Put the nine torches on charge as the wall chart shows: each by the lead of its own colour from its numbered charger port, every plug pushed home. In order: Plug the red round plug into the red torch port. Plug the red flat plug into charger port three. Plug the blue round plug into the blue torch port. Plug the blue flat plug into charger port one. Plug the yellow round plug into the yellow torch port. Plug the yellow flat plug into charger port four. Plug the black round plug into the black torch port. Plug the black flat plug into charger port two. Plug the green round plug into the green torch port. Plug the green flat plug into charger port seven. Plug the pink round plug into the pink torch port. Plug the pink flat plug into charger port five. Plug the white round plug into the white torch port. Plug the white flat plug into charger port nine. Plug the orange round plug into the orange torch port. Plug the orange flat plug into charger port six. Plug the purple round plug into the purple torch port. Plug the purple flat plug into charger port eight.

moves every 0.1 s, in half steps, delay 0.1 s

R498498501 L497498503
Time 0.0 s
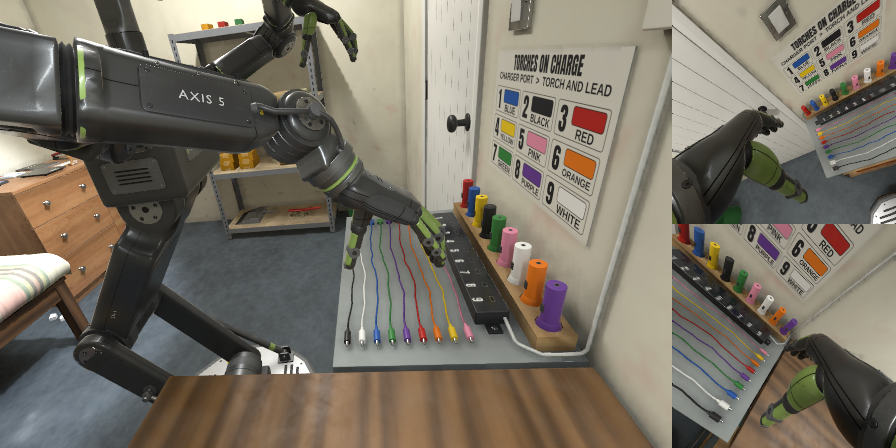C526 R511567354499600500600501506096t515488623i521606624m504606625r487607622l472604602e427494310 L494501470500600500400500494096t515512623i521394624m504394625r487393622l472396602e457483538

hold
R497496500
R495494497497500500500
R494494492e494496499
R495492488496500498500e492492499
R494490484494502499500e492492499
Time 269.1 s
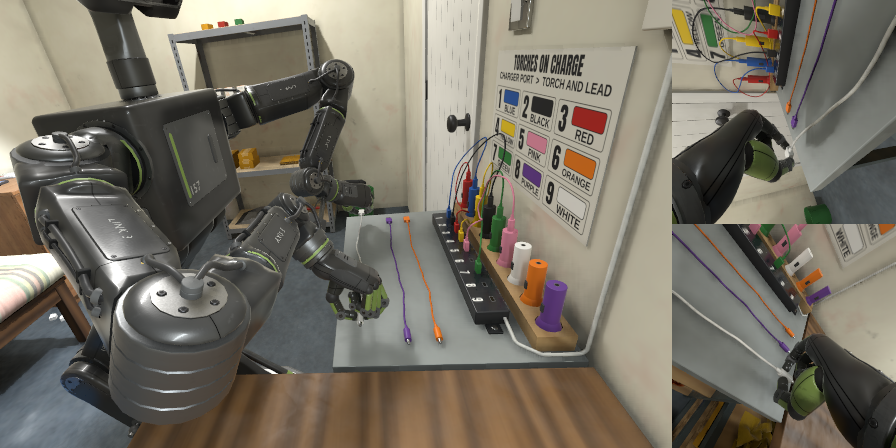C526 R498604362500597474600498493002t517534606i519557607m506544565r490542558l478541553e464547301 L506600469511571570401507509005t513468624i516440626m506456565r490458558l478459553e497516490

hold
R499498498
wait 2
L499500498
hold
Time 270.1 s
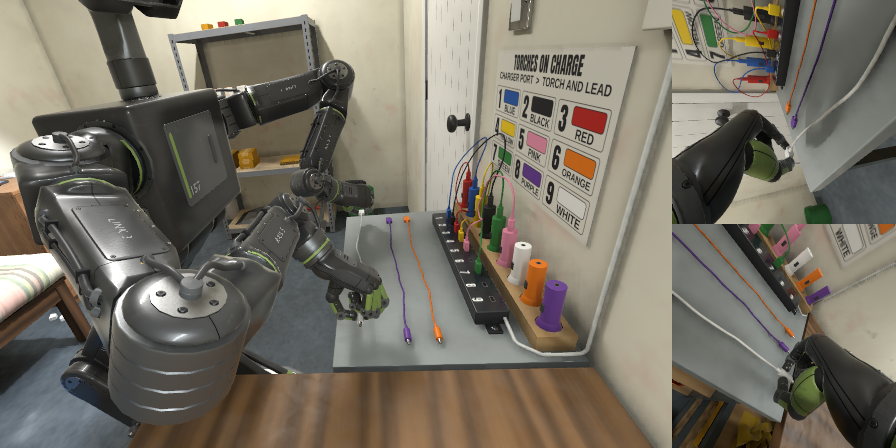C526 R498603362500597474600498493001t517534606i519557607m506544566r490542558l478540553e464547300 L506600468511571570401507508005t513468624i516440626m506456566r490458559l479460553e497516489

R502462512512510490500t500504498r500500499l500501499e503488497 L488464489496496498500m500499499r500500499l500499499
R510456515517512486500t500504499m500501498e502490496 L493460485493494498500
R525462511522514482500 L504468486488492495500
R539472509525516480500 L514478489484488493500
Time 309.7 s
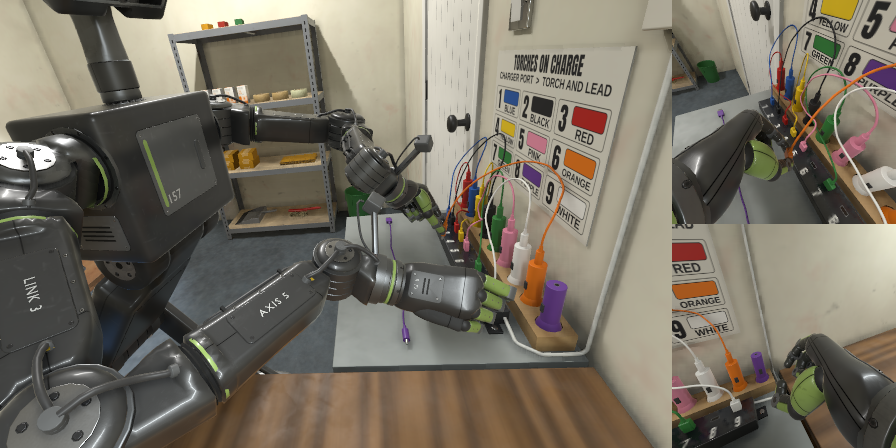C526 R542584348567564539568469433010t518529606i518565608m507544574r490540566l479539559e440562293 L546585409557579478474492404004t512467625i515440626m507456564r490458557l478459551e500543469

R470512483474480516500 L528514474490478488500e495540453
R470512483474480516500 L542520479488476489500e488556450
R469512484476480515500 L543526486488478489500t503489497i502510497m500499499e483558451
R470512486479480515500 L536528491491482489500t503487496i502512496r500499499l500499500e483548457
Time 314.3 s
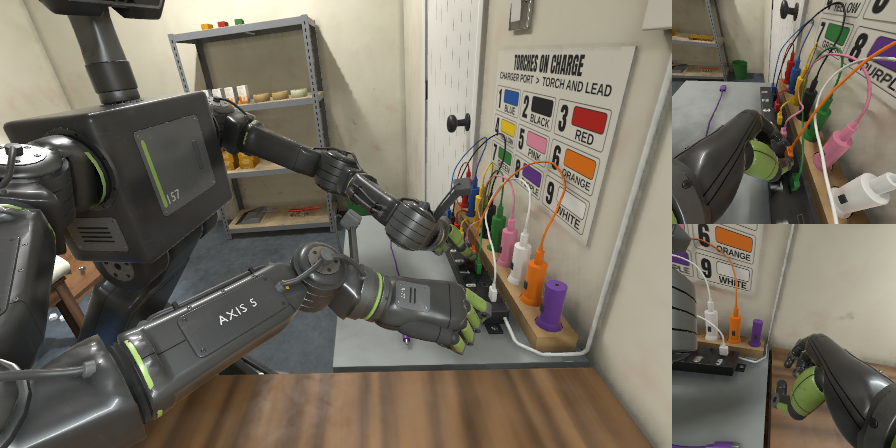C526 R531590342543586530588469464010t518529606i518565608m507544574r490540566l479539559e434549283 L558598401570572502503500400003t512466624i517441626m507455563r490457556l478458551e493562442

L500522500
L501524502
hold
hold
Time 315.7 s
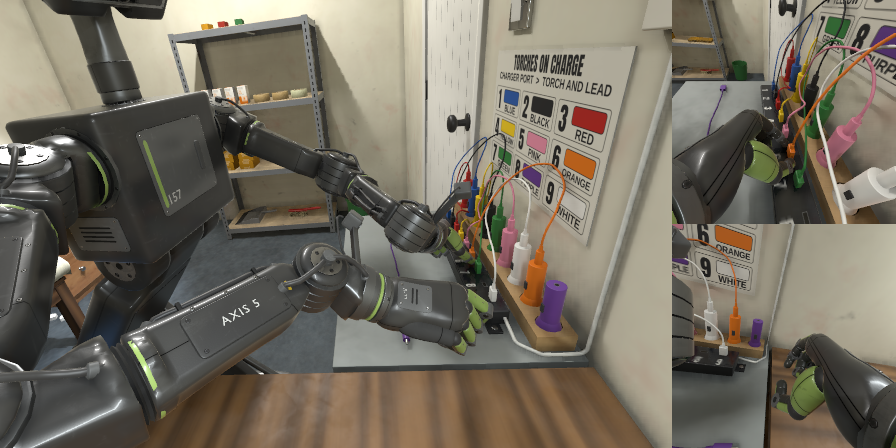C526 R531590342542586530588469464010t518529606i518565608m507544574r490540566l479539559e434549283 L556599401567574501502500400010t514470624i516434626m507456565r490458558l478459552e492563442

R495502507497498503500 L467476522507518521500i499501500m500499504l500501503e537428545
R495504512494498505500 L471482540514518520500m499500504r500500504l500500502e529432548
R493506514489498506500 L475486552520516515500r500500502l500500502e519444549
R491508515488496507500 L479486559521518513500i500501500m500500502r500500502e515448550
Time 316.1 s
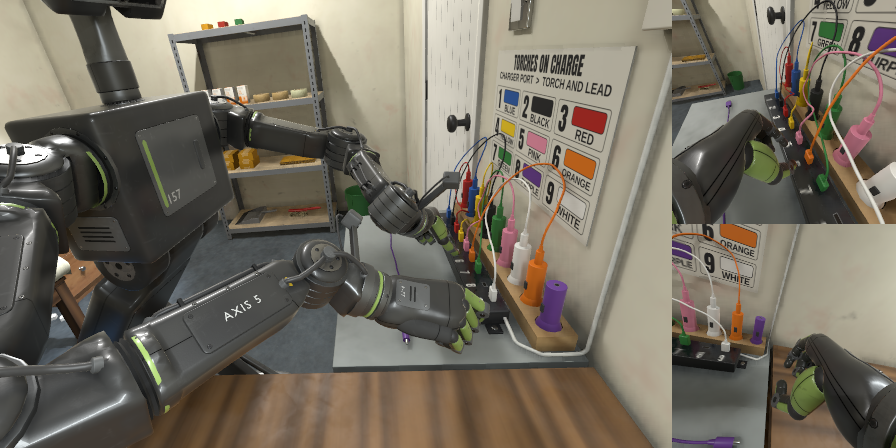C526 R530591343540588527589470466010t518529606i518565608m507544574r490540566l479539559e435548283 L549595406557582500489507401012t515472624i515434626m506456570r490459564l478460556e499551451

R490508513488496507500 L479486559523520515500m500500502e509458552
R490506513488498507500 L480486558521524516500m500500502r500501501l501500502e505466553
R491508515488498507500 L480488558521524516500m500500502e500472557
R491510515489496509500 L480488558521524516500m500500502e497474557
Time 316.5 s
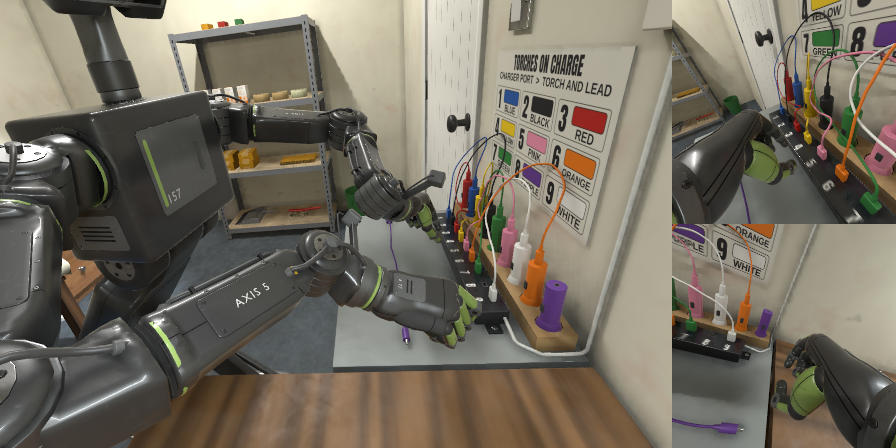C526 R528593345534592520591472471010t518529606i518565608m507544574r490540566l479539559e438547285 L545593419549587505472521406012t515472624i515434626m506456572r490460566l479460559e501541462

R491508515489496509500e520488509 L482488556520524518500e495474553
R490508513488496507500 L480488555520524518500l500501500e492474556
R490508513488498507500 L480488555521524516500e489474553
R490508513489498509500 L481488552522524518500e488474549
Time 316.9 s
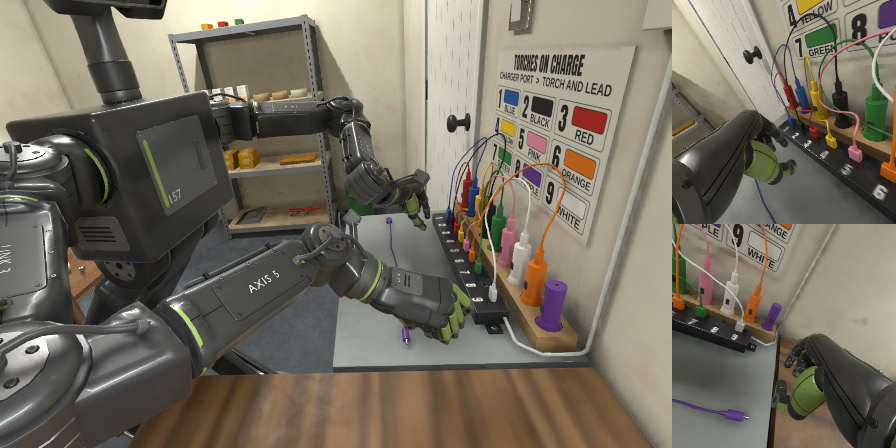C526 R526596348528595513594476475010t518529606i518565608m507544574r490540566l479539559e442546287 L541591431540591511452530417012t515472624i515434626m506456574r490460566l479461559e500536475

R490508513489496509500 L480490548522524518500e489472543
R490510513488496507500 L481494539521522519500
R490508513488498507500 L483496532521520519500
R492506512488498507500 L484496528521520519500
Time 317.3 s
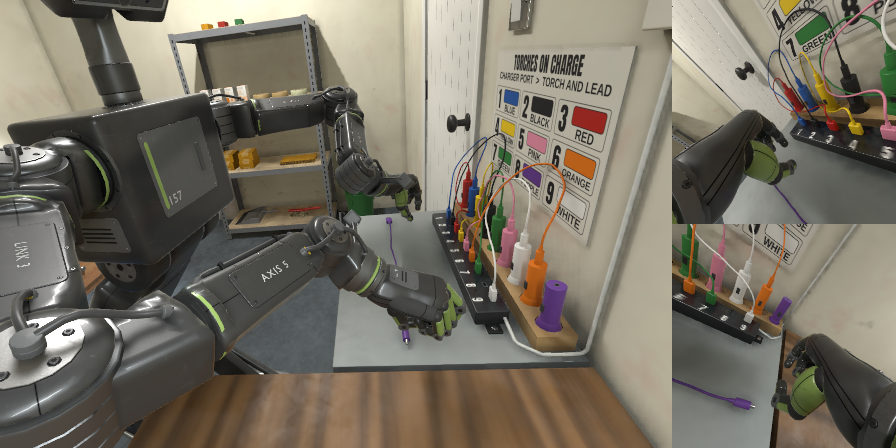C526 R524598350522597505596480479010t518529606i518565608m507544574r490540566l479539559e446546289 L537590441530593520435535433012t515472624i515434626m506456574r490460566l479461559e497530485

R492510512489496509500 L482500528524520519500
R492510512491496508500 L482500525524520519500
R490508513489496506500 L482498525522522521500
R490508513488498507500 L480498526522522521500
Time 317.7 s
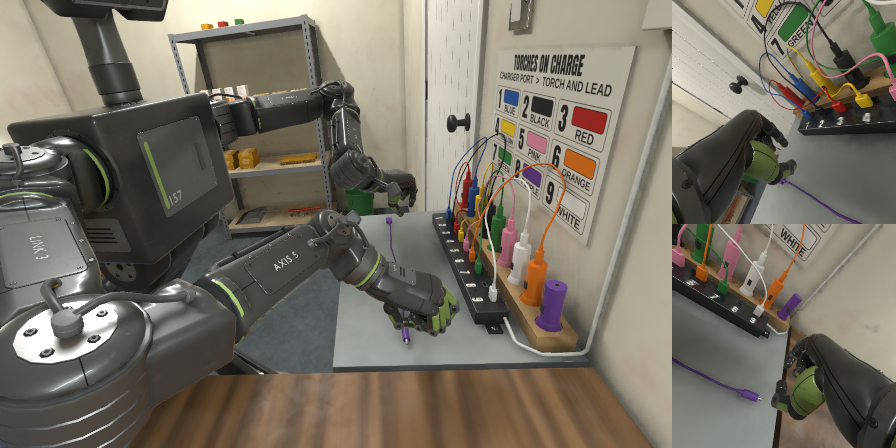C526 R523601353516599498597484483010t518529606i518565608m507544574r490540566l479539559e449545292 L533590447521592532421535450012t515472624i515434626m506456574r490460566l479461559e496527489

R490510513488498507500 L482500528522520521500
R492510512488496507500 L482500528521520519500e491482515
R490510513489496509500 L480498526521520519500e491478515
R490508513489498509500 L480498526524520519500
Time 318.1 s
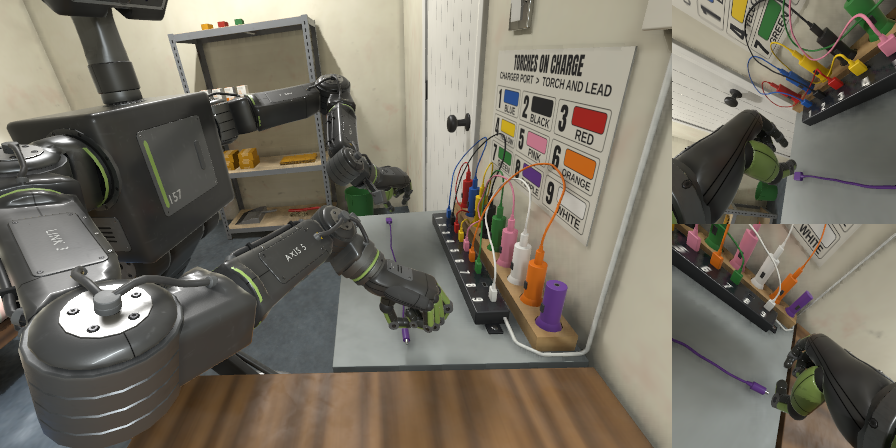C526 R521603355511599490598488487010t518529606i518565608m507544574r490540566l479539559e453545296 L529590454513589545410529469012t515472624i515434626m506456574r490460566l479461559e494523493

R490510513488498507500 L482502525524522519500
R492508512488496507500 L483506527522522521500
R492510512489496509500 L486516530522520521500e490506519
R490510513491496508500 L491538533522520518500e495516509
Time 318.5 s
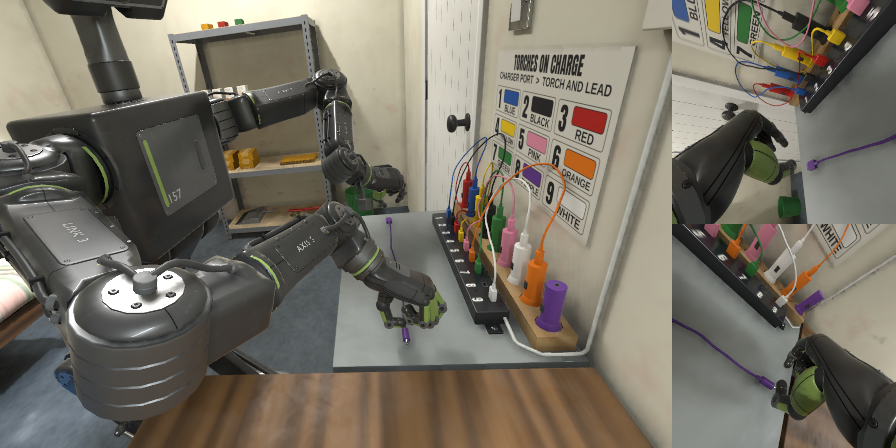C526 R519605358504598482599494490010t518529606i518565608m507544574r490540566l479539559e457545300 L526591460509581558403519488012t515472624i515434626m506456574r490460566l479461559e492520496

R490510510489498506500 L495556535522518518500
R492506509491498505500 L499552530519514513500
R495504507494498505500 L499540521513510510500e500524503
R495500504 L498518510507506505500e498516504
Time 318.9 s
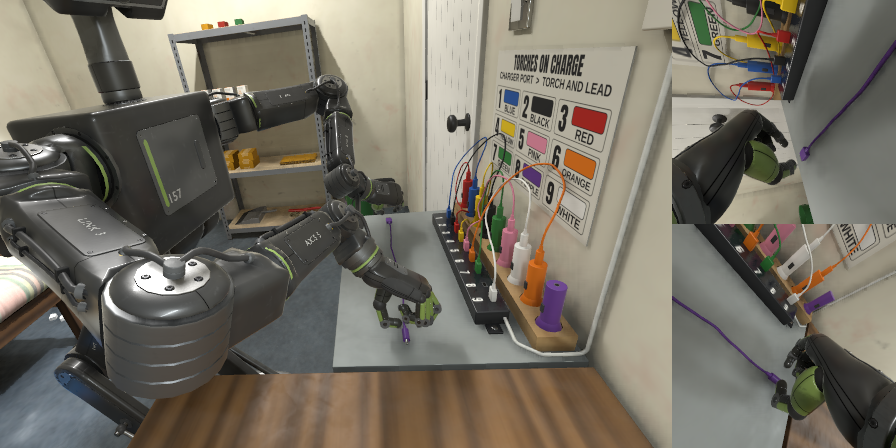C526 R517608360500597475600498492010t518529606i518565608m507544574r490540566l479539559e460545304 L526602467508572569400509502012t515472624i515434626m506456574r490460566l479461559e491524498

L497504503
hold
hold
hold
hold
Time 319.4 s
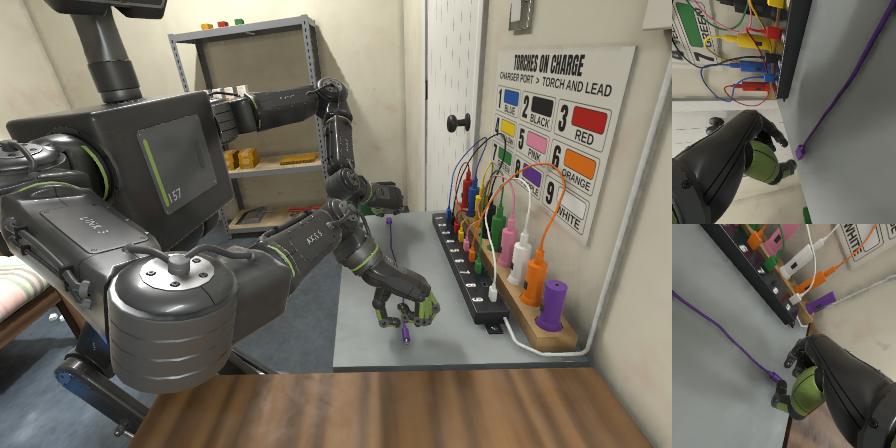C526 R517608360500597474600499492010t518529606i518565608m507544574r490540566l479539559e461545305 L525603468508571570400507504012t515472624i515434626m506456574r490460566l479461559e491526498

R499500496
L497498497
hold
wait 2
R496504498 L497502500
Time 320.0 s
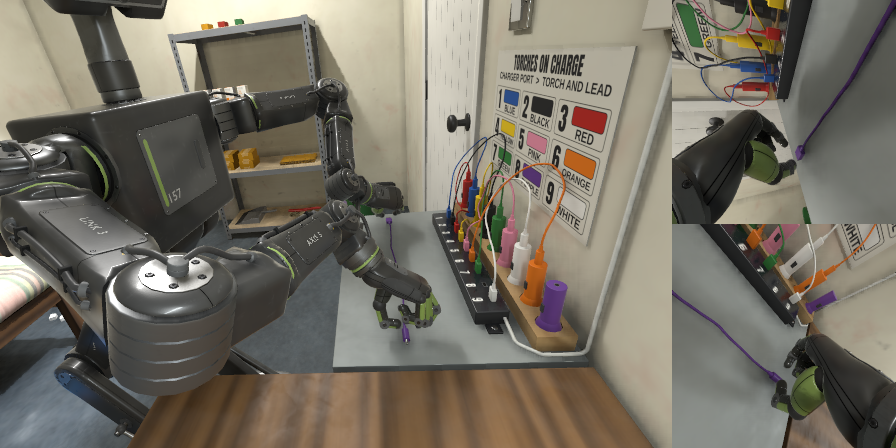C526 R517608360500597474600498492010t518529606i518565608m507544574r490540566l479539559e461545305 L525603468508571570400507504012t515472624i515434626m506456574r490460566l479461559e491526498

R495510497 L497510500502500499500
R495518497 L497520500
R496522498 L497524500e502524496
R497520500499500498500e502506506 L497520500e497526503
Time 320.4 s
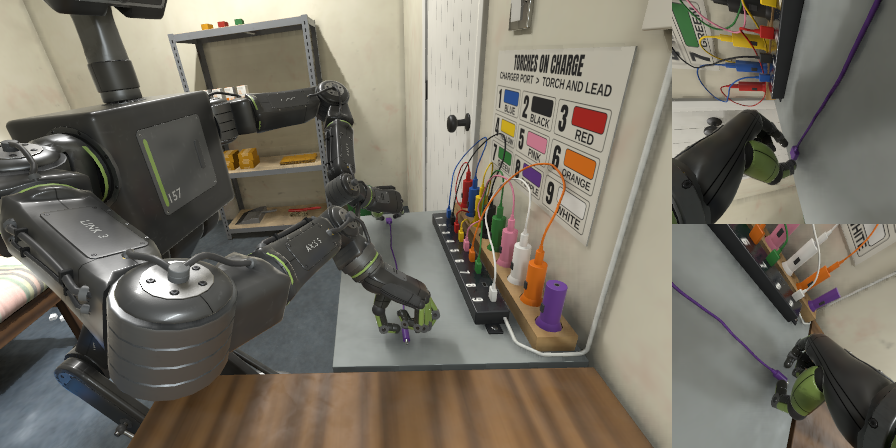C526 R517611359499597475600499492010t518529606i518565608m507544574r490540566l479539559e460547305 L525607468508571570400507504012t515472624i515434626m506456574r490460566l479461559e492528497

R497512500 L498514501e497522503
L498508501e498512501
Lt504500500e498508501
Lt506500501
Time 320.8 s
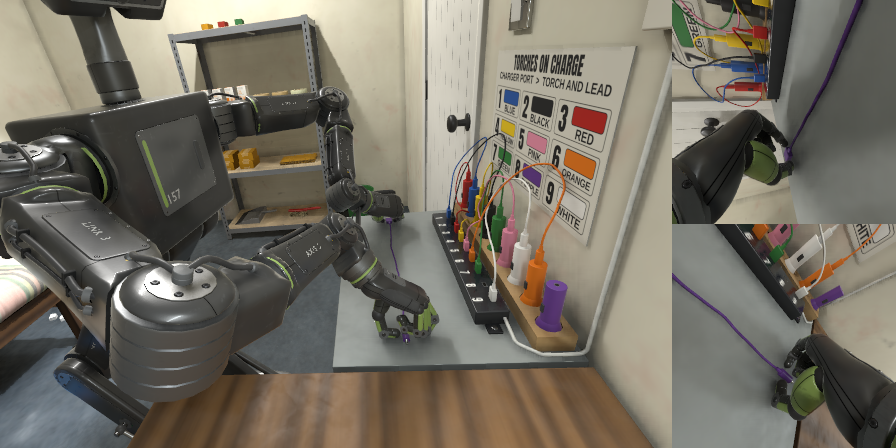C526 R517613359501597474600497492010t518529606i518565607m507544574r490540566l479539559e460547305 L525609468508571570400508504012t511472624i515434626m506456574r490460566l479461559e491532497

Lt507500501
Rt500505500i500496500 Lt506495501i501506500
Lt505494500
R498504501i500495500 Lt505493500i501507500
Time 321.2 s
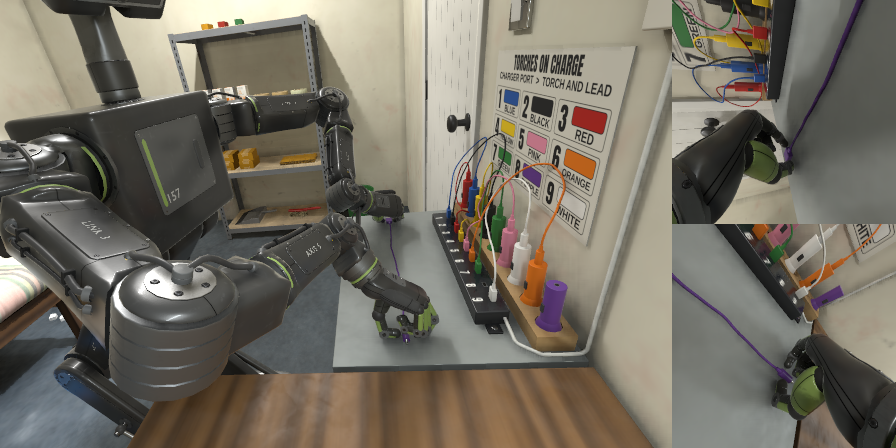C526 R517613359500597474600497492007t517531606i518563607m507544574r490540566l479539559e460547306 L525609468508571570400508504010t511471625i515436626m506456574r490460566l479461559e491532497

Ri500496501 Lt504492499i501508499
Ri500496501 Lt504493500i501509499
Rt500501501i500496501 Lt504498499i501506498
Rt500498500i500496500 Lt504494498i502510497m500500499r500499499
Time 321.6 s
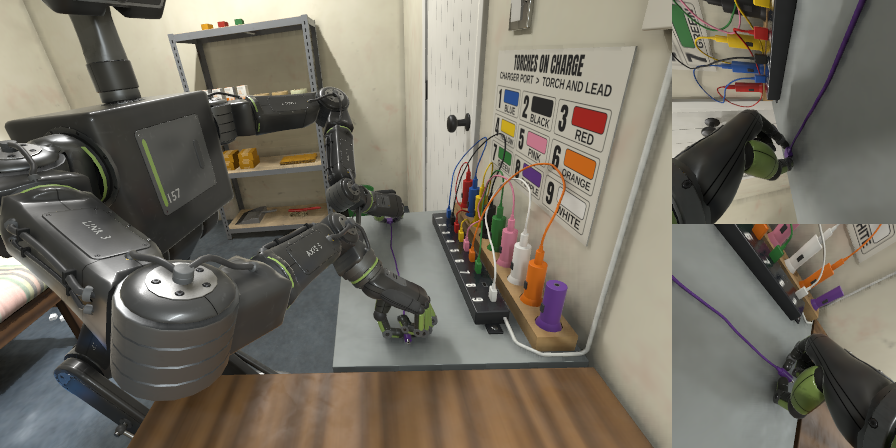C526 R517613359501597474600497492002t517534606i518559607m507544574r490540566l479539559e460547306 L526609468509571570400508504005t511467625i515438627m506456574r490460566l479461559e491532497

Rt500500499i500499499m500500499 Lt504489496i502514495m500500497r500500497l501499498
Rt501503498i501498498m500500497r500500498l500501498 Lt504487496i502516495
Rt501506497i501496498r500500497l501500497 Lt504488497i503515495m500500497r500500497l501500497
Rt501505498m500500497l501500497 Lm500500497r500500497l500500498
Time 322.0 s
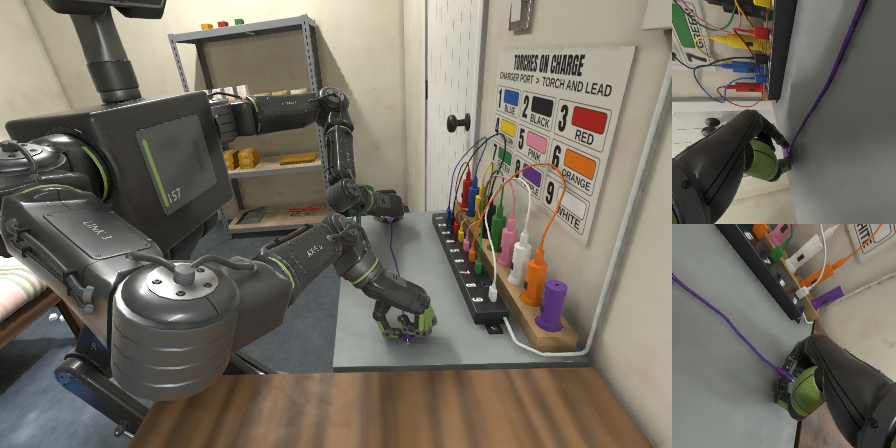C526 R517613359500597474600497492001t517534605i519558606m507544572r490540565l479539558e460547306 L526609468509571570400509504003t512465624i515438626m506456571r490460563l479460557e491532497

Rt501505499m500500497r500500497l501500498 Lm500500497r500500497l500500498
Rm500500497r500500497l500500498 Lm500500497r500500497l500500498
R497502500i501495499m500500497l500500498
R497500500m500500497r500500497l500500498 L494504502m500500497r500499497l500499498
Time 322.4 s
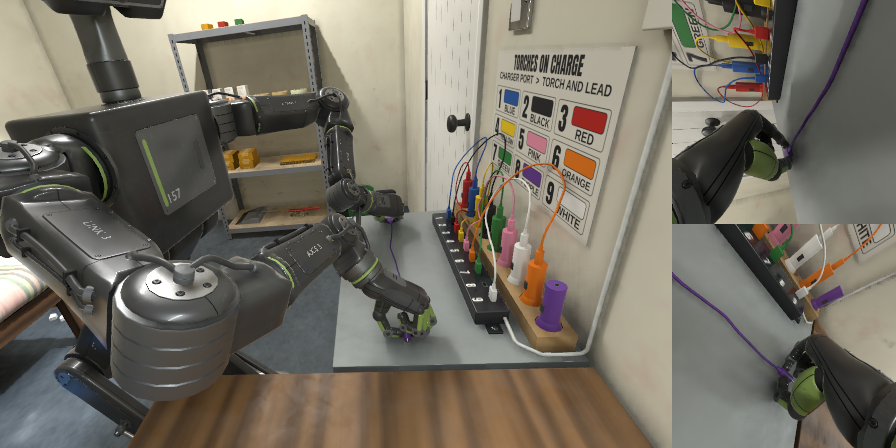C526 R517613359501597474600497492000t518535605i519558607m507544569r490540561l479539555e460547306 L526609468509571570400509504003t512465624i516438626m506456568r490460560l479461555e491532497

R497492500m500500497l500501498 L494494502
R496480501t500506498i500494498m500500497r500501497l500501498 L496484501t503490497i502516495m500500497l500499498
R498466504t500505498i500495498m500500497l500501498 L497470497
R498460507t500503499i500497499m500501498 L496460493t501492498i501511497m500499497r499499499l500499498
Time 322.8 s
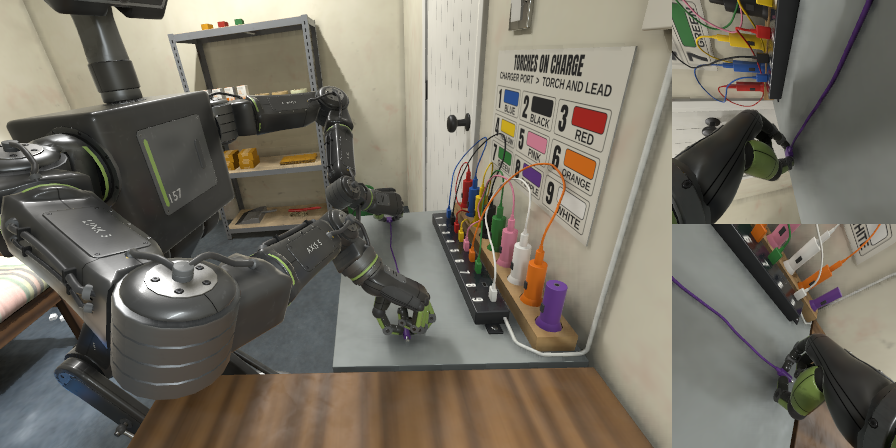C526 R517611360500597474600498492000t517535606i518557608m507544565r490541558l479540553e460547305 L525607468508571570400508504004t513466624i516440626m507456565r491459557l479459552e491531498

R498462507t501502499m500501500r499502500l500501500 L496460493t501494498i501507498m500500499l500499499
R498470504m500500502r499501501l500500501 L498468494t501493498m500500501r499499501l500500501
R498482501 L497482497m500501503
Rm500500502r500500501l500500501 Lr500500502l501501502
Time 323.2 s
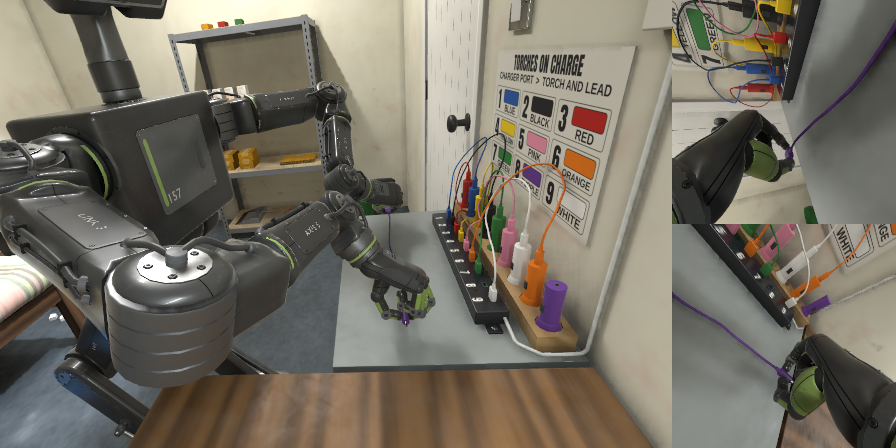C526 R517604361500597474600498492001t518535606i518557608m507544565r490542558l478541553e461544305 L525600467508571570400508504005t513468624i516440626m507455564r490458557l478459552e490528500

hold
hold
R497488503503502497500t500504499i501496498 L496486495t501490498i502509498
R495476507507504496500t500504498m500500499r500500499 L491476492t501490497i502509497m500500499r500499499l500499499
R498462507512506493500t500505498m500500498l501500499e497486490 L487464485497498500500e502482496
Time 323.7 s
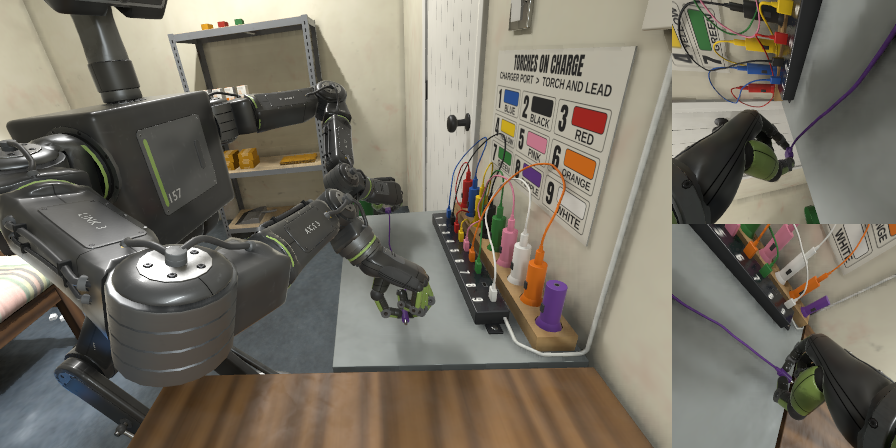C526 R517603361501597475600497492001t518535606i518557608m507544566r490542559l478541553e461543305 L525599467508571570400507504004t513467624i516440626m507456566r490458559l479460554e490528500

R503456503518510488500i501495497r500501498e493486485 L488460479493496498500i501510497r500499498e503480495
R515460496523512484500 L496466473488492495500
R525472490524514483500 L501476470484488493500
R531478487526514481500 L507484471482486491500m500499499l500500499
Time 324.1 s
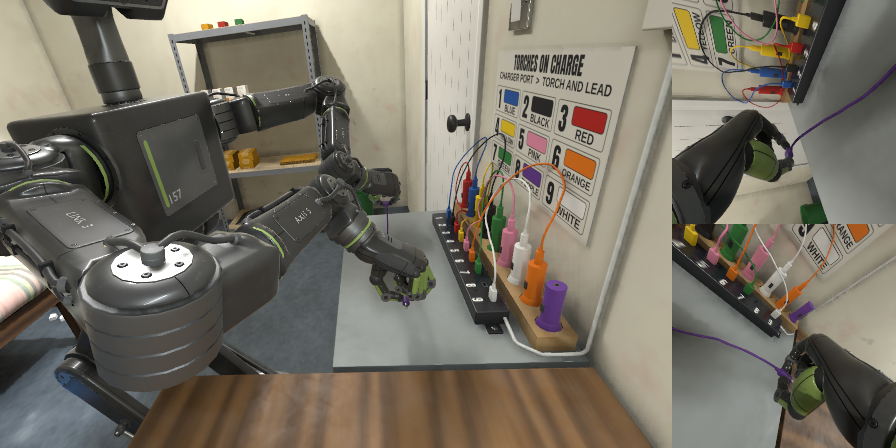C526 R518595362507599486598490485001t517535606i519557608m507544564r490543557l479541552e459541302 L523592462507574566400509501004t512467624i516440626m507456565r490457557l478459552e490524499

R533480486529516482500 L507488471481486492500
R531480485529516482500 L507488471480486491500
R531482485526514481500 L506486472480486491500
R531482485526514481500 L506486472480486491500
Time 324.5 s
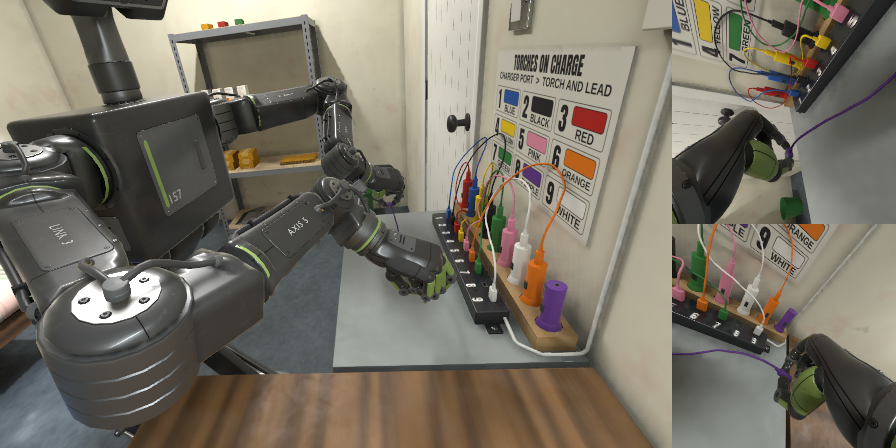C526 R526591360520598505594482470001t517535606i519557608m507544564r490543557l479541552e455544298 L525590456506583556402514489004t512467624i516440626m507455564r490457557l478459552e492525497

R531482485528516480500 L506488472480486491500
R533480486528516480500e485516491 L507490471480486491500
R533482486528514480500e486514493 L507490471479486494500
R533482486528514480500e489516496 L507488471478486492500
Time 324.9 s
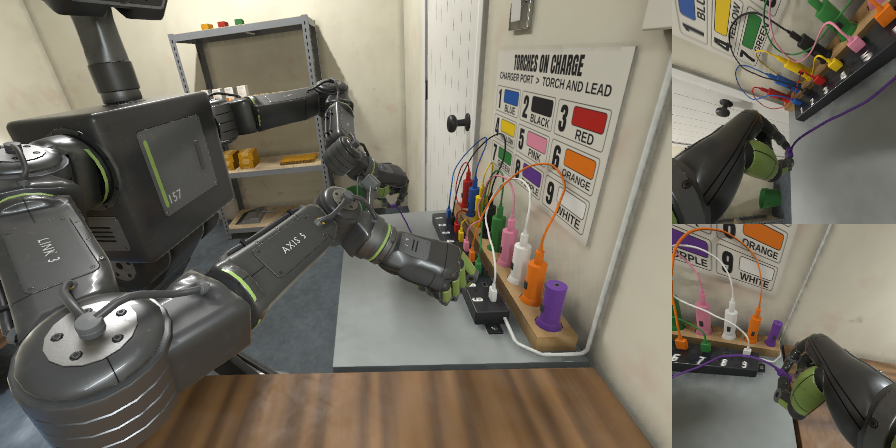C526 R534587358535591521587476456001t517535606i519557608m507544564r490543557l479541552e451548295 L526588449506590543405518476004t512467624i516440626m507455564r490457557l478459552e493526495

R531482487526516481500m500500499l500501499 L506488472480484491500
R531482487526516481500 L506488472480484491500
R532482489528514480500 L507488474480486491500
R531484487528514480500 L506488472480486491500e507500486
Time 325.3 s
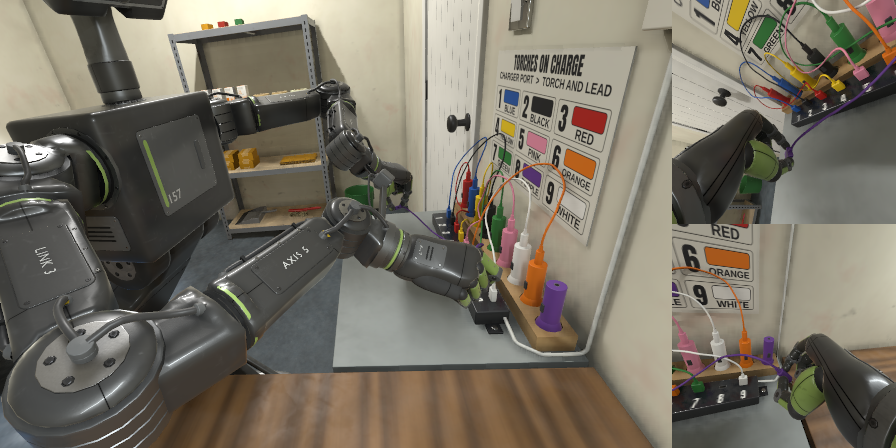C526 R542583355550580533577475442001t517535606i519557608m507544564r490543557l478542551e449552295 L528586442507595529409518462004t512467624i516440626m507455564r490457557l478459552e494527493

R532484489528514480500 L506488472480486491500
R532484489528516480500 L507488471480486491500
R532484489529516482500t501505498 L506490472481486492500
R532482489526516481500 L506490472480486491500
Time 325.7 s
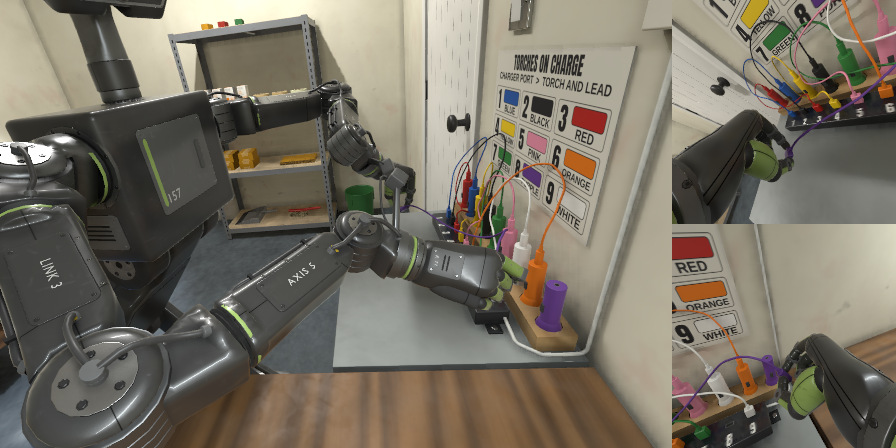C526 R550579353565564541567478429001t517535606i519557608m507544563r490543557l478542551e448558297 L530584436511598515415517450004t512467624i516440626m507455564r490457557l478459552e495528491

R532482489526516481500t501504499e507524521 L506490472480486491500
R531484490528514480500e508524522 L504490473480486491500
R532484492528514480500e508526529 L504488473480486491500
R535488495526516481500t501505498e512528537 L506488472478486492500
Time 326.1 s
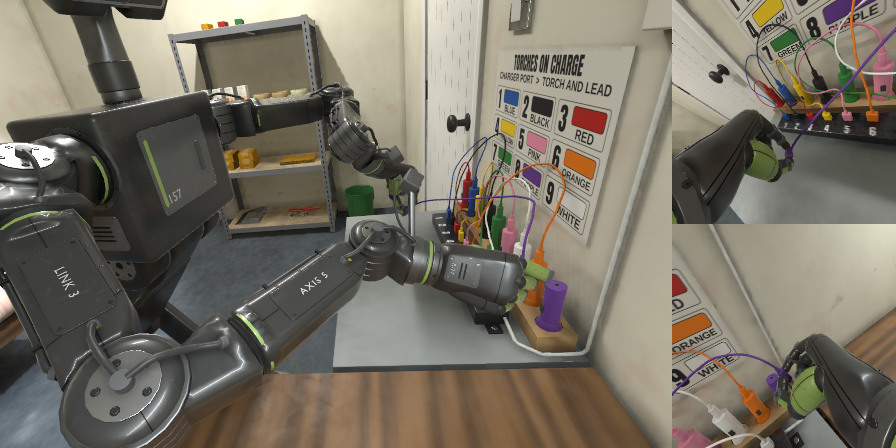C526 R558575351577545544556485418001t518535607i519557608m507544563r490543557l478542551e449563301 L532582429516599501422513439004t512467624i516440626m507455564r490457557l478459552e496530489

R538492502524514483500e517530546 L507490471478486492500
R544504513523512484500e518544566 L506492472481486492500
R545512520520512486500t501506497i501494497r500500499e516550583 L506490472480486491500
R533522522514510491500t500505498i500495497e509544578 L504490473480486491500
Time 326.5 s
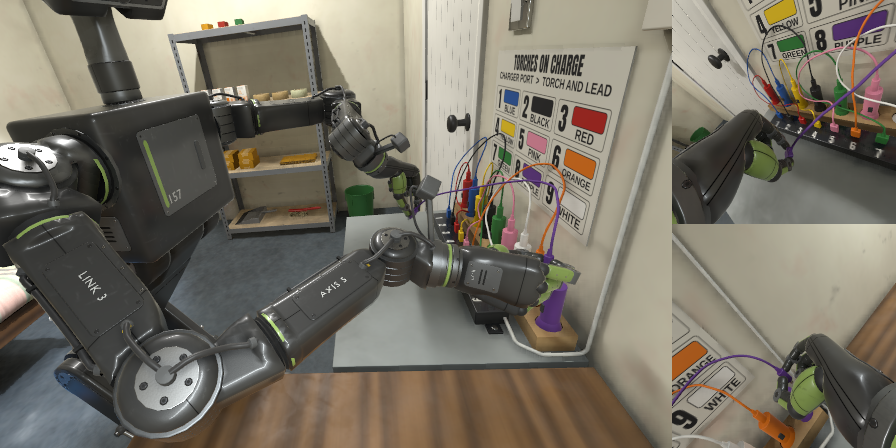C526 R568573351587526543546494411001t518535607i519557608m507544563r490543557l478542551e452570311 L533580423522597488429507430004t512467624i516440626m507455564r490457557l478459552e497531486

R521522516508506494500i501494497m500501499e504534561 L504490476481486492500
R509516508505504496500t500507497i501493496e499524540 L502492480486490493500
R500510500t501504498i501495497e497516521 L500494484491494495500
R497502497e498506510
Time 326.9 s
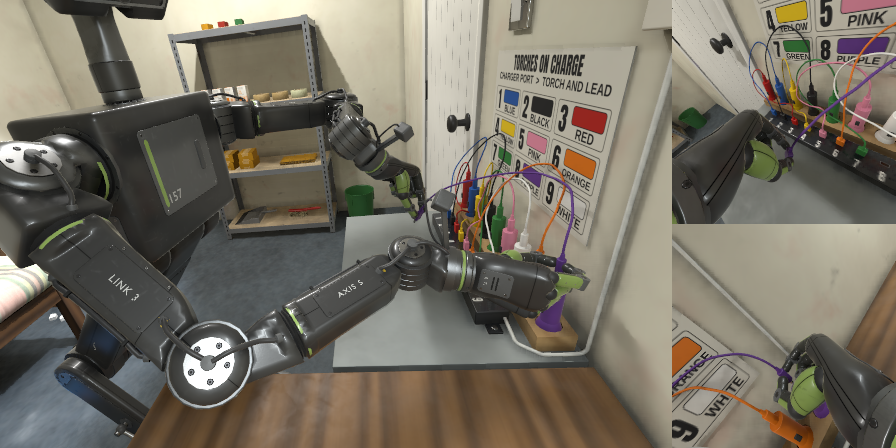C526 R573578354590519540541498409001t518535606i518557608m507545563r490543556l478542551e453578324 L535579417529593478436501423004t512467624i516440626m507455564r490457557l478459552e498533483

Rm500500501
Rt500504498
hold
hold
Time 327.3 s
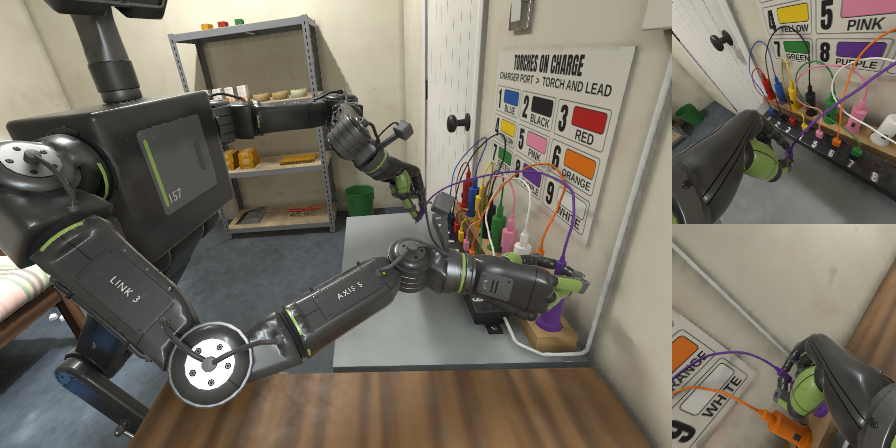C526 R573579354590519540541499409001t518535606i519557608m507545563r490543556l478542551e453579325 L535579416530592476437500422004t512467624i516440626m507455564r490457557l478459552e498533483

hold
R497496500
hold
R497496500
L499498498
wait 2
R499504498499500498500
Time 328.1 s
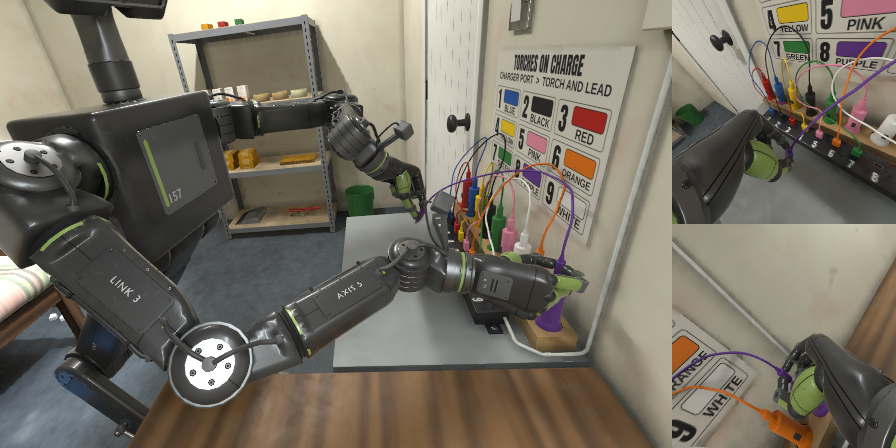C526 R573578354590519540541499409001t518535606i519557608m507545563r490543556l478542551e453579325 L535579416530592476437500422004t512467624i516440626m507455564r490457557l478459552e498533483

R500510500
R498510501499500498500
R498504501
R499504498499500498500
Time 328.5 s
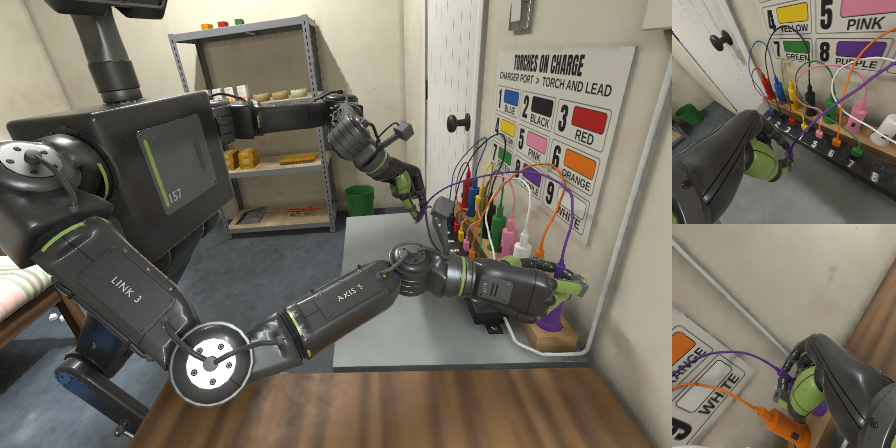C526 R574580354590518539541497409001t518535606i519557608m507545563r490543556l478542551e452580326 L535579416530592476437500422004t512467624i516440626m507455564r490457557l478459552e498533483

R499504498497500497500
R496506498495500497500
R497508500493500498500
Rt500506498
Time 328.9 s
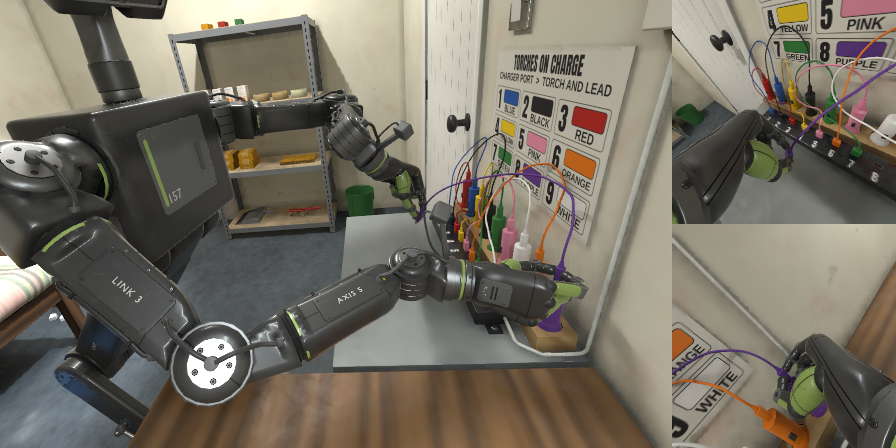C526 R574581354590517539540495409001t518535606i519557607m507545563r490543556l478542551e452580326 L535579416530592476437500422004t512467624i516440626m507455564r490457557l478459552e498533483

Rt499507497i501494497
Ri501493497m500500499
Rt500508496i502492496
Rt500509496i502491495
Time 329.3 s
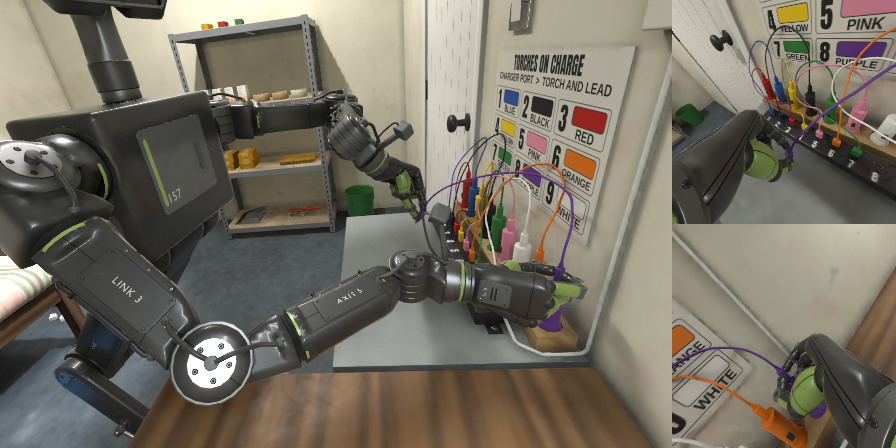C526 R574582354590518539540493409001t519535606i519557608m507545563r490543556l478542551e452580326 L535579416530592476437500422004t512467624i516440626m507455564r490457557l478459552e498533483

hold
hold
hold
R496504498494500499500t500512494i502489493
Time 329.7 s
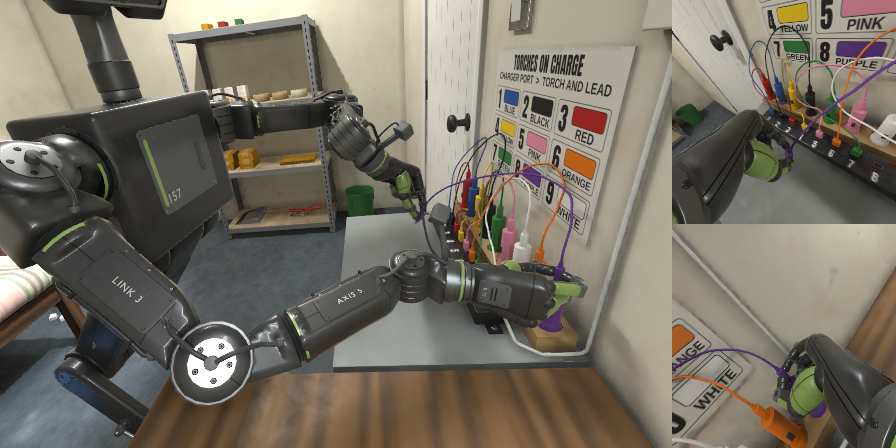C526 R574582354590518539540493409001t519535606i519556608m507545563r490543556l478542551e452580327 L535579416530592476437500422004t512467624i516440626m507455564r490457557l478459552e498533483

R496506498486500499500t501517490i503484489m500500501
R497510497485500497500t501519489i503483488
R497516497486500496500i502482488
R496522498489500496500m500500499
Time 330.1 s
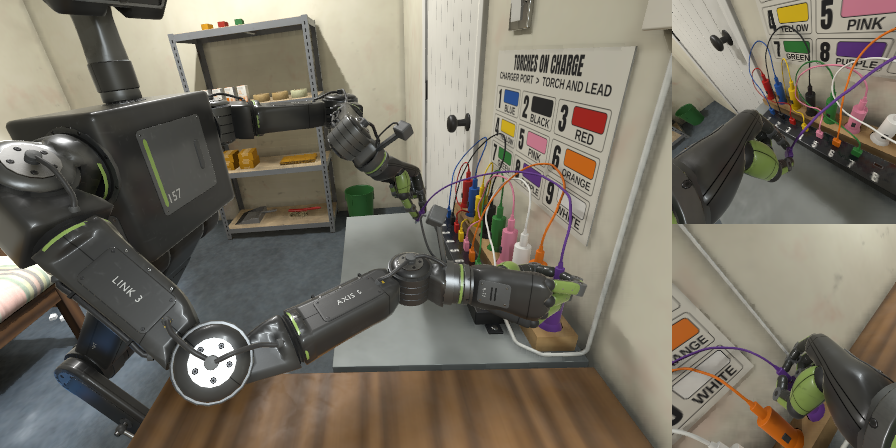C526 R574582354591519537540484410000t519536606i519556608m507545563r490543556l478542551e452580326 L535579416530592476437500422004t512467624i516440626m507455564r490457557l478459552e498533483

R496524498493500498500
R497524497493500498500
R496522498494500499500
R497508497503500503500
